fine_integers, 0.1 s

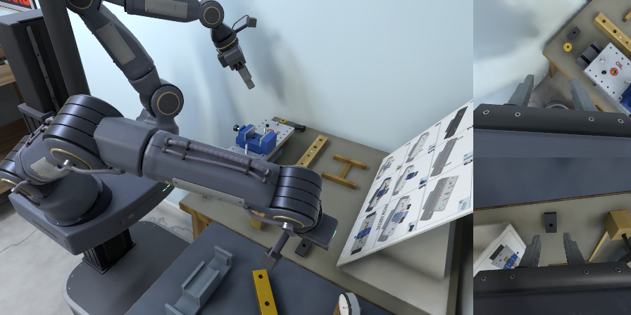R 634 -6 47, 1 50 -87, -100 3 0, 35. L 272 370 150, 39 31 -86, 62 -78 0, 58. Base. Camera 729 -433 547, -42 68 -60, 84 54 2
63379,-585,4690,-18936,19547,5097,3532,27240,36954,14985,-27192,-9455,-7328,5784,0,0,0

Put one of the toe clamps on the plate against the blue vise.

63403,-651,4513,-18843,19628,5081,3532,27228,36954,14987,-27191,-9452,-7333,5784,-15,-13,2
